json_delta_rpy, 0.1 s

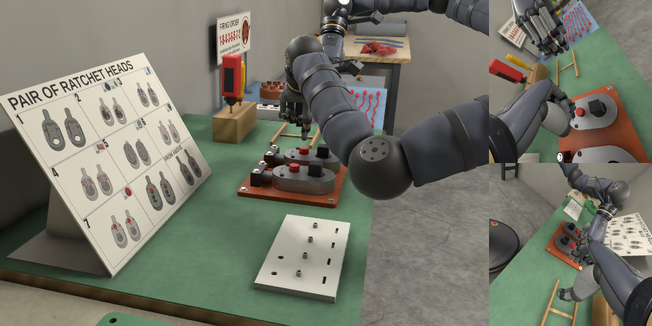R 498 -221 154, 0 0 -100, 4 100 0, 68, tips 15 5 124, 21 88 126, 4 88 125, -12 88 122, -27 91 109. L 534 -54 85, 0 0 -100, -25 97 0, 0, tips 22 -46 82, 17 -52 126, 6 -43 77, -10 -40 67, -22 -39 61. Base. Camera 366 967 422, 27 -89 -37, -96 -29 0

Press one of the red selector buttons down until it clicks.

{"left": {"position": {"x": 0.0, "y": 0.4, "z": -1.1}, "rotation": {"roll": 0.0, "pitch": 0.0, "yaw": -1.0}, "index": {"index_x": 0.6, "index_y": 1.6, "index_z": -0.4}}}
